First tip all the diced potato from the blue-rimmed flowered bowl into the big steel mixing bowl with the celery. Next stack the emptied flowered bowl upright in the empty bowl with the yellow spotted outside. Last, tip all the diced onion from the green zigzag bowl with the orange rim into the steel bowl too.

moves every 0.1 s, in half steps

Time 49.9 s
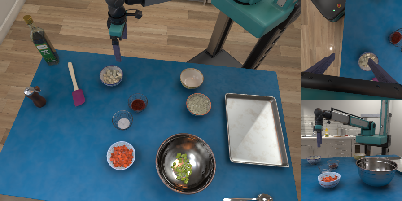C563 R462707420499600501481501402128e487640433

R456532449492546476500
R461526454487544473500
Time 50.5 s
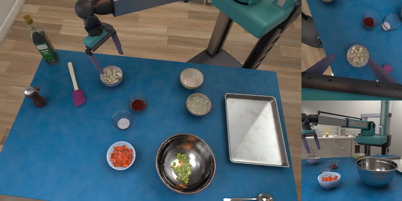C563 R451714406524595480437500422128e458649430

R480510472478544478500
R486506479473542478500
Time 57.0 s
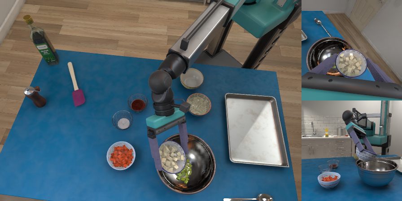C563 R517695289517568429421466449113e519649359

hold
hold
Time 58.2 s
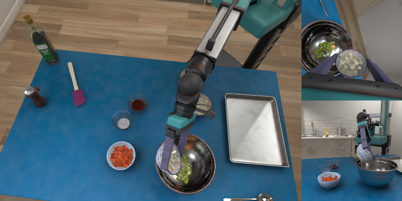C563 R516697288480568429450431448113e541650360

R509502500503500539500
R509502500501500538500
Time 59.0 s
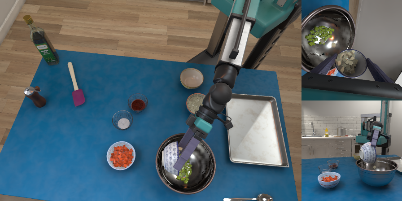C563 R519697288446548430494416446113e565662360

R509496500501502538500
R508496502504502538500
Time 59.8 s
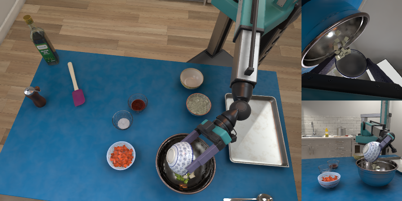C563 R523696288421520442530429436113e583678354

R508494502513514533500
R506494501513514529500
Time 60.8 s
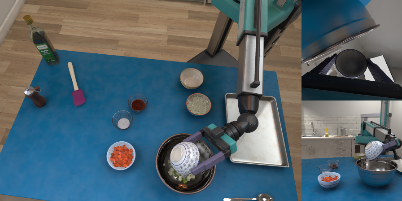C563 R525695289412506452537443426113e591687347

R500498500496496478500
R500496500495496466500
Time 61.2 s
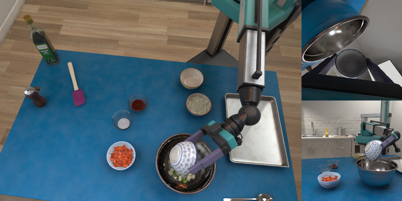C563 R525694289419527448522432430113e588676349

R502494501491492451500
R504492502493492452500
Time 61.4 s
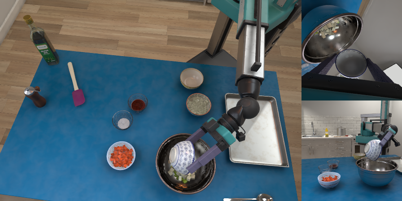C563 R525694289426539445512427432113e584668351

R502492505494492450500
R503492521495492448500
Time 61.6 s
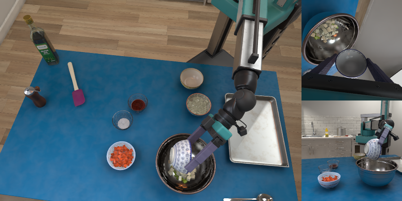C563 R526693289433548443503426433113e579660353

R501492543495492448500
R502492572496492449500
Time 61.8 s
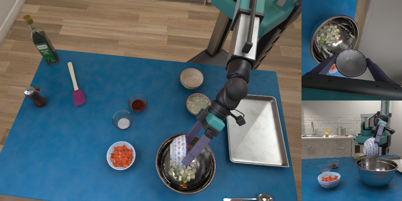C563 R526692295448561440488425435113e572653358

R501492597496492449500
R502492613497494452500
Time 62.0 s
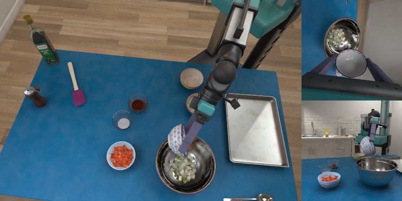C563 R526691306462569438476428435113e564647369

R504494623498494454500
R506496626499494457500
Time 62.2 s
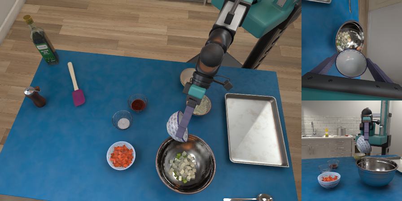C563 R526691319475573437466432435113e557643381

R511496626501494458500
R518498625502494461500
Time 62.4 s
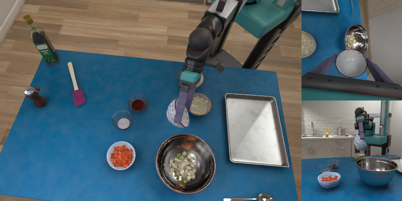C563 R527690332487576437458438434113e551641394

R524500626502494461500
R531504627502494461500
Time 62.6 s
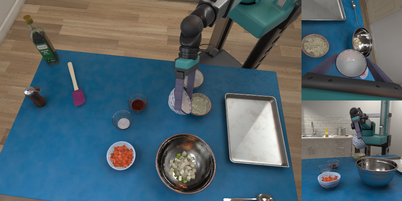C563 R530690345499577437452444432113e546640405

R536510625503494459500
R544522622504494457500
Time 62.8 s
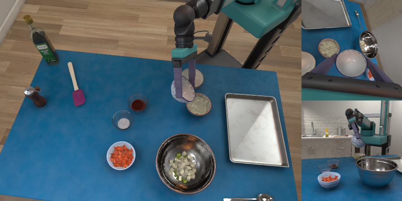C563 R533691357512577437446452431113e542641417

R548532618505494458500
R553542614506494456500
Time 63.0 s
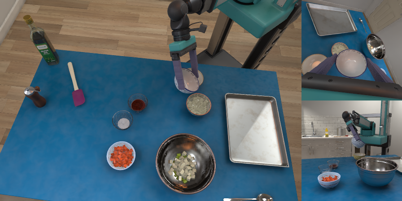C563 R537693366522575438442459430113e540645427

R553550609505494453500
R549554598506494452500
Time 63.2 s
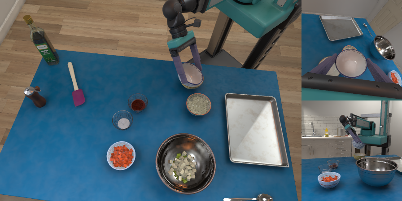C563 R544699380538570440437473428113e537651436

R543554584508492453500
R533548559507492459500
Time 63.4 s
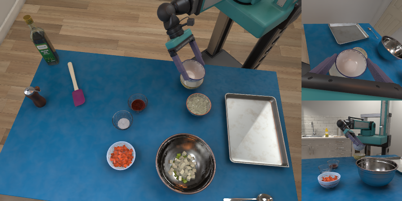C563 R548704388551564443435485425113e533658442

R523538538506494465500
R513526522507496472500
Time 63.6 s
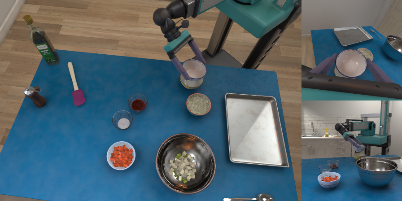C563 R550708392559558445435494424113e530665444

R505518512506496479500
R502510505504498488500
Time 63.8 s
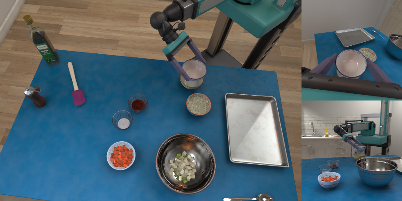C563 R550710392564555447436500423113e527669443

hold
hold
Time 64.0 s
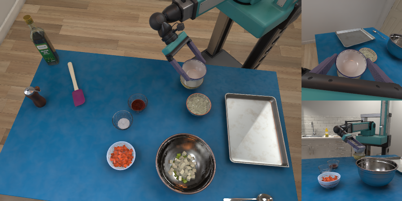C563 R550710392564555447436500423113e526670443

hold
hold
R500520500
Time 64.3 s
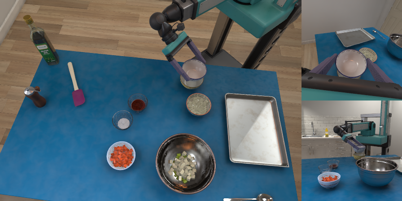C563 R550710392564555447436500423113e526670443

R500540500
R500550500
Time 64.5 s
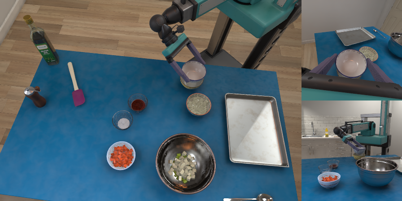C563 R550714392564555447436500423113e526673443

R498548499502500501500
R500542500
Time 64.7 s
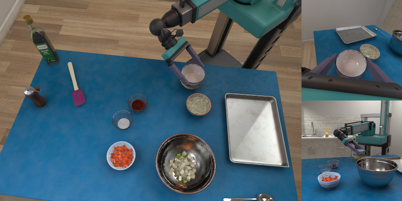C563 R550719392564555447436500423113e526677443

R500532500501500503515
hold
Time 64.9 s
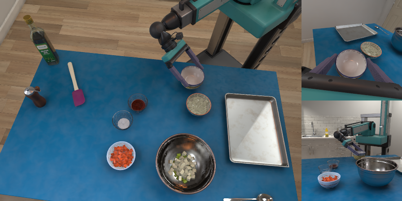C563 R550723392564556447436500423113e526680443

R497504501
R498504499
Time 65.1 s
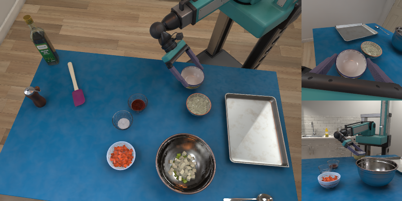C563 R550723392564556447436500423113e526680443

hold
hold
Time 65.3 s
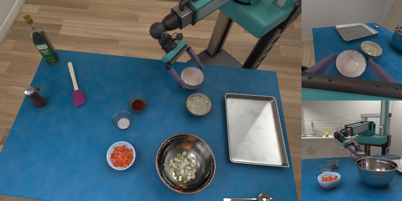C563 R550723392564556447436500423128e526680443

hold
hold
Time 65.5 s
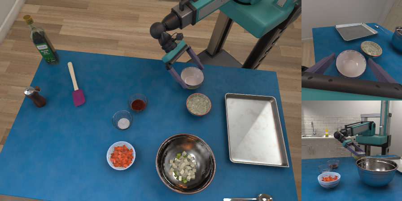C563 R550723392563556447436500423128e526680443

R494476504
R491454500
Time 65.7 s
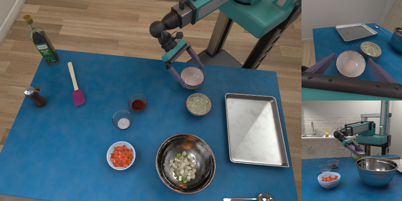C563 R549720393563556447436500423128e526679443

R495448464500504500500
R503458421501508498500
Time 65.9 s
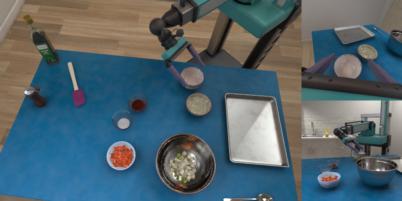C563 R549715388562556446435500424128e526674441

R505478395499510497500
R504498393496510498500
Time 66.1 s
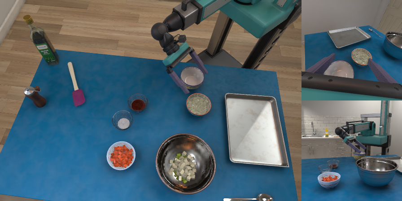C563 R550714377561556444432501427128e527672433

R504508406496510498500
R503510421498510499500
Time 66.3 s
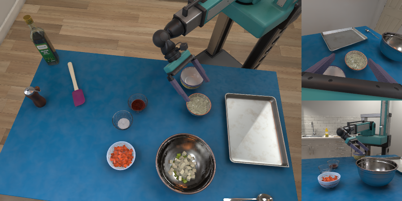C563 R551714367560555442430500429128e528673426

R503510441498510499500
R501510458498508499500
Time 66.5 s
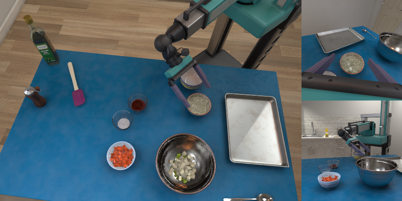C563 R551716362558555440428500431128e529674421

R500506478498506499500
hold
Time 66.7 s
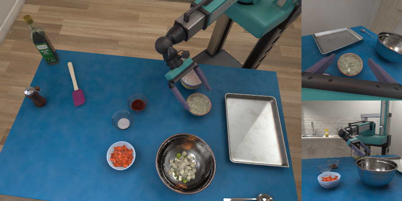C563 R551716360557554438426500432128e529675420

hold
R500500500
hold
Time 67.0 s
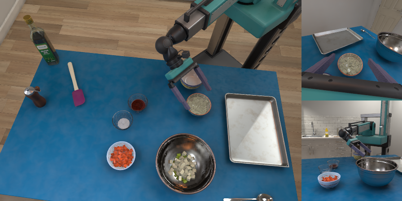C563 R551716360557554438426500432128e530676420

R502510496
R506524492
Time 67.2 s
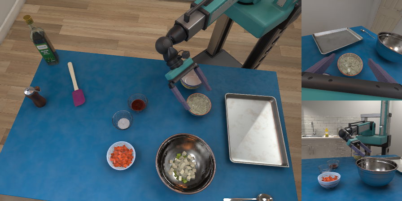C563 R551716360557554438426500432128e530676420

R510538489
R511542487
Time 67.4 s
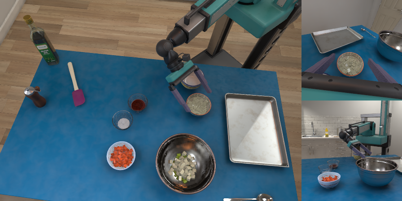C563 R552721358557554438426500432128e531679419

R510540489
R507530490
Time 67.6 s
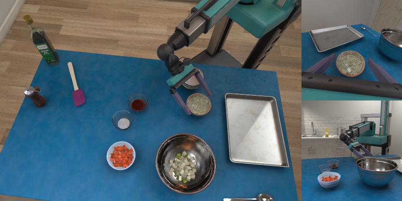C563 R553725357557554438426500432128e531683418

R505520494
hold
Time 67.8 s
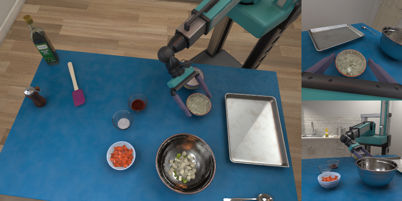C563 R554727356557554438426500432128e532685417

hold
R500500500500500500460
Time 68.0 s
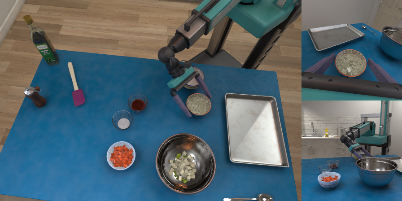C563 R554727356557554438426500432128e532685417

R500500500500500500460
R500500500500500500460
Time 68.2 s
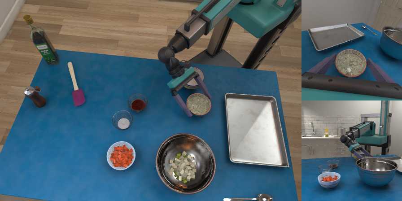C563 R554728356557554438426500432111e532685417

R500500500500500500460
R500500500500500500490
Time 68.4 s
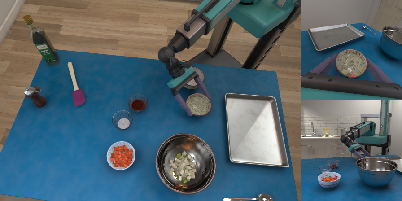C563 R554728356557554438426500432111e532685417

R500500500500500500490
R500500500500500500490
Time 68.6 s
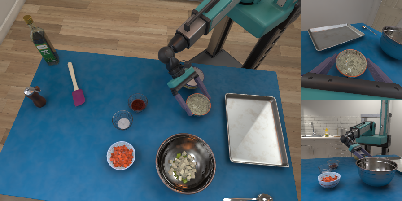C563 R554728356557554438426500432111e532685417

hold
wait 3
R500474500
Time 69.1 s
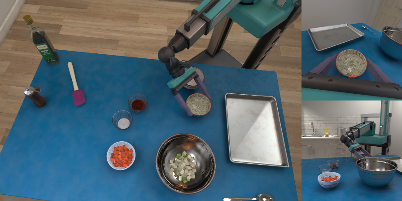C563 R554727356557554438426500432111e532685417

R499444497
R493416487
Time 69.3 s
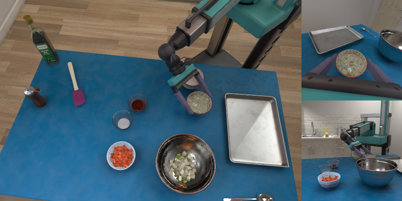C563 R554720356557555438426500433111e532681417

R486404475500502500500
R472410453500504500500
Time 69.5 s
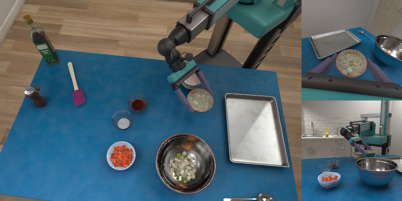C563 R552710353556555438426500433111e531672415

R461422431498506499500
R452434416498508499500
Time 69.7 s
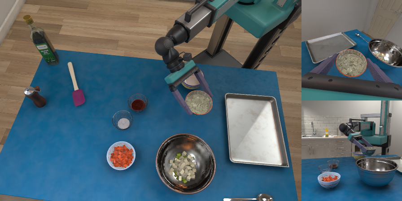C563 R548703345555555437424500435111e528665409

R449444410498508499500
R448454407498508499500
